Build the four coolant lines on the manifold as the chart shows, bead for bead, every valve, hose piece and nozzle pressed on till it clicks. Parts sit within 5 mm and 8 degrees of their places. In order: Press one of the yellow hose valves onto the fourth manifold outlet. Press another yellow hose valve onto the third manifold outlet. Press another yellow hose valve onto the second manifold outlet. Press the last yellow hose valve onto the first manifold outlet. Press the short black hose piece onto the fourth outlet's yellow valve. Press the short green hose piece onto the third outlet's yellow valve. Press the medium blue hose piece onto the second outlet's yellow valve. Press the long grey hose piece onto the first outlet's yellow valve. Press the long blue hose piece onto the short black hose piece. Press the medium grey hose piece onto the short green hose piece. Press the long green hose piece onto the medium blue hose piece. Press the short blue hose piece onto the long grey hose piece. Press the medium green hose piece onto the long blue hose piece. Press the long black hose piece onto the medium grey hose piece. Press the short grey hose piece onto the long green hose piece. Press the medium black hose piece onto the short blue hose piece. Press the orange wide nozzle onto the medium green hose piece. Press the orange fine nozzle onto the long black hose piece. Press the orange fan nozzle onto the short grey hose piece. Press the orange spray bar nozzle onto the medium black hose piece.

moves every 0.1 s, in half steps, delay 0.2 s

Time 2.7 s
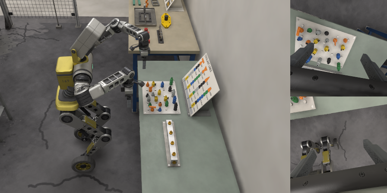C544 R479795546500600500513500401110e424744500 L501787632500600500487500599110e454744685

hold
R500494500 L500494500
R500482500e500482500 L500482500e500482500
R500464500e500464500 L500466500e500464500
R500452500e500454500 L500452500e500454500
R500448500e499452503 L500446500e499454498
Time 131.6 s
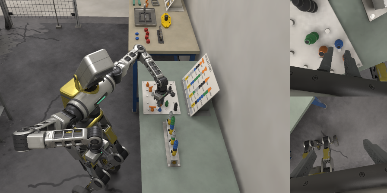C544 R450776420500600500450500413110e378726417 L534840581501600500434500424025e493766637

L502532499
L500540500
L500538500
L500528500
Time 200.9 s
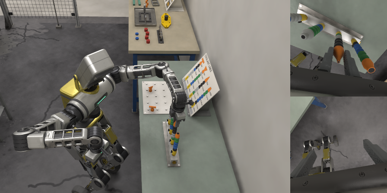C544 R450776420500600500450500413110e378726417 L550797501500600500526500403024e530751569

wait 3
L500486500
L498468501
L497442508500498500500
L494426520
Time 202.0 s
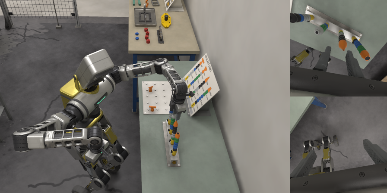C544 R450776420500600500450500413110e378726416 L548782506500600500527500404035e529745573

L474532603501496502500e477518606
L474540603501496502485e471526602
L473542601501496502500e464536601
L473546601501496502500e455536597
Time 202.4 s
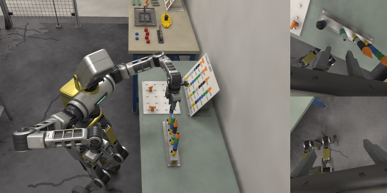C544 R450776420500600500450500413110e378726416 L543785529500600500530500405033e524749600

L475544601503496501500
L475542601502496499500
L475542601500496500500
L476544602501494502500
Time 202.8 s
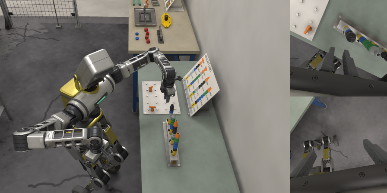C544 R450776420500600500450500413110e378726416 L538794548500600500533500406020e517755615

L475544601
L473542601501496502500
L473542601500496500500
L475542601502496499500
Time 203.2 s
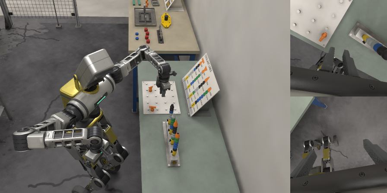C544 R450776420500600500450500413110e378726416 L533803570500600500536500407020e500763633

L475542601502496499500e400530532
L475542601500496500500e400530523
L475544601500496500500e403526515
L473544601503496501500
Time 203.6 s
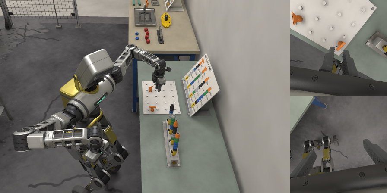C544 R450776420500600500450500413110e378726416 L527813595500600500539500408020e473771644

L474546599503494501500
L475548596
L478552588500496500500
L482556575e454512496
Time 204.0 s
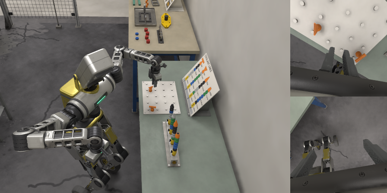C544 R450776420500600500450500413110e378726416 L522823616500600500543500410020e454774646

L486554553500496500500e473514495
L492548535e483512497
L497536517e493504499
L498524505
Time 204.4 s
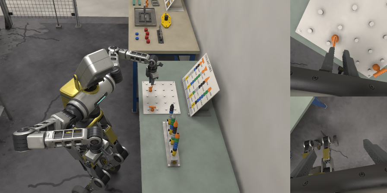C544 R450776420500600500450500413110e378726416 L518834630500600500545500410020e448776645

hold
L500502500
hold
hold
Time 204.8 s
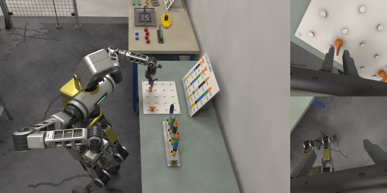C544 R450776420500600500450500413110e378726416 L518839632500600500545500411020e447776645

L500514500
L501530502
L503536501
L502532499
L500524500e504510498
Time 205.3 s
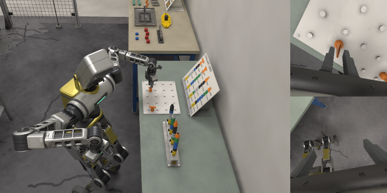C544 R450776420500600500450500413110e378726416 L518843633500600500545500411020e448777645

L500516500
hold
hold
L500500500500500500480
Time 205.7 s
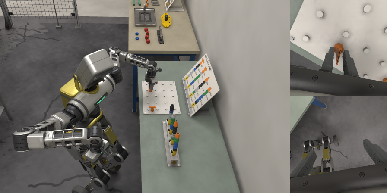C544 R450776420500600500450500413110e378726416 L518848632500600500545500411020e449778645

hold
hold
hold
hold
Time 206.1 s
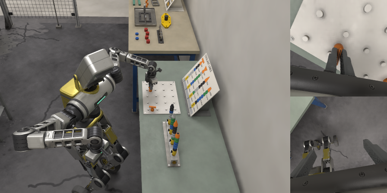C544 R450776420500600500450500413110e378726416 L518848632500600500545500411009e449778645

hold
L500486500
L501470497
L502448490500510500500
L505430478500522500500e501490502
L513426454500534500500e515492504
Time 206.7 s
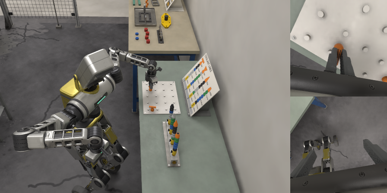C544 R450776420500600500450500413110e378726416 L518845632500600500545500411009e448777645

L521430432500540500500e540488505
L525438417500544500500e554488506
L525444413500546500500e565490502
L526448410500544500500e574492498
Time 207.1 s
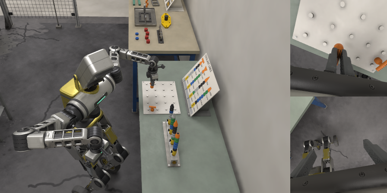C544 R450776420500600500450500413110e378726417 L521828621500600500520500402009e455774646

L528450409498544501500
L528452409498544501500
L526454410500544500500
L527452407500544500500
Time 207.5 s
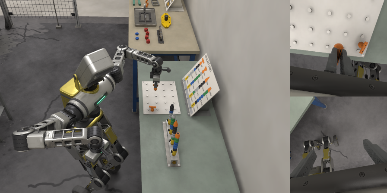C544 R450776420500600500450500413110e378725416 L527817601500600500486500401009e472771644

L527452407500544500500
L527452407498544501500
L528452409498544501500
L528452409500544500500
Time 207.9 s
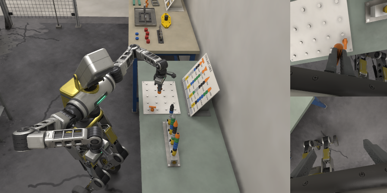C544 R450776420500600500450500413110e378725416 L532806582501600501455501411009e493765637

L527452407500544500500
L527452407500544500500
L526452410500544500500
L526452410499544498500
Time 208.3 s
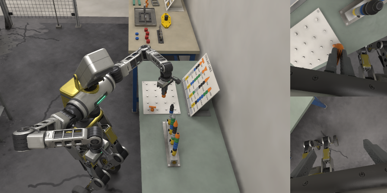C544 R450776420500600500450500413110e378725416 L538796562500600500428500431009e511758623

L527454407499544498500
L529456407498544501500
L527462407498544501500e536466412
L525478413499540498500
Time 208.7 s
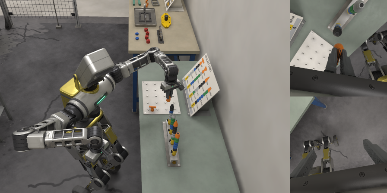C544 R450776420500600500450500413110e378725416 L543787544500600500411501455009e520753609

L523496423499534498500
L516518446500528500500
L511534468499522498500
L504532485499516498500
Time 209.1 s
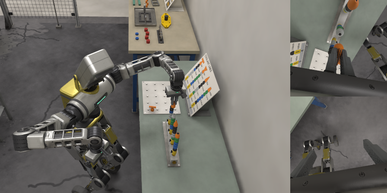C544 R450776420500600500450500413110e378726417 L548782525500600500401500483009e527747591

L500522496500510500500
hold
L501504502
hold
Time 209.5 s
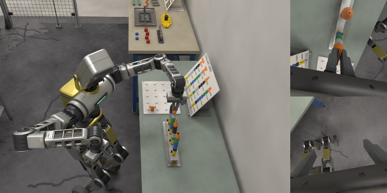C544 R450776420500600500450500413110e378726416 L549788521500600500400500496009e528750588

hold
L500512500
L500522500
L500524500
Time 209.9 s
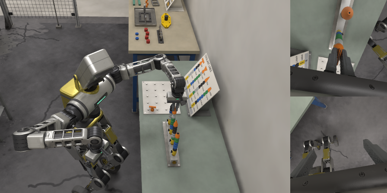C544 R450776420500600500450500413110e378726416 L549788521500600500400500496009e528750588

L500522500
L500522500
L501522502501500502500
L504528503
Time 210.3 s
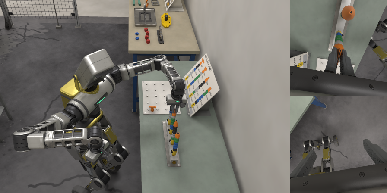C544 R450776420500600500450500413110e378726416 L549793521500600500400500496009e529752589

L504532503504500503500
hold
hold
hold
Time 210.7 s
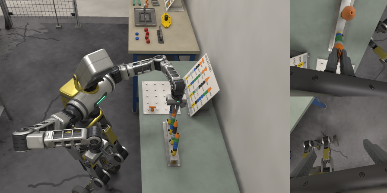C544 R450776420500600500450500413110e378726416 L549793521500600500400500496009e529752589

L501516502501500502500
L498504501500500500500
L498500501
L500498500
L500498500
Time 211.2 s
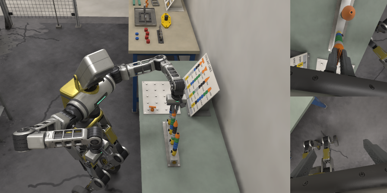C544 R450776420500600500450500413110e378726416 L549793521500600500400500496009e529752589

hold
hold
L500498500500500500511
L500500500
hold
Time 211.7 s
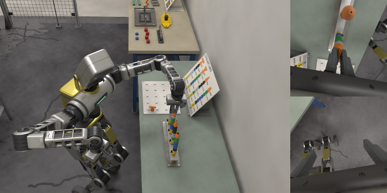C544 R450776420500600500450500413110e378726417 L549793521500600500400500496009e529752589

hold
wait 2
L500486500
L498470501
L496452506500490500500
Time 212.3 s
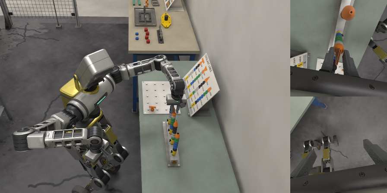C544 R450776420500600500450500413110e378726416 L549793521500600500400500496020e529752589

L493448514500480500500
L484464532500476500500
L476490551500472500500
L470518563500468500500
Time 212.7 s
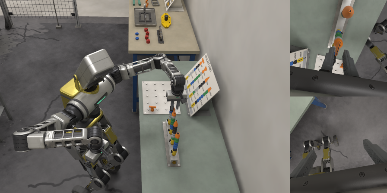C544 R450776420500600500450500413110e378726416 L548784522500600499401500489020e528749589

L466538569500464500503e472514575
L466550569501464502500e469524575
L467554566501464502500e466528569
L468556564500464500500
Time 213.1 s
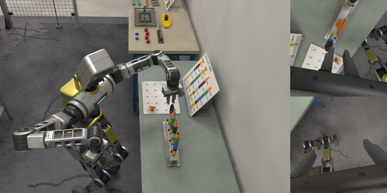C544 R450776420500600500450500413110e378726416 L542787535501600499406500466023e524751602

L468556564500462500500
L469556566500462500500
L468558564501464502500
L468558564501464502500
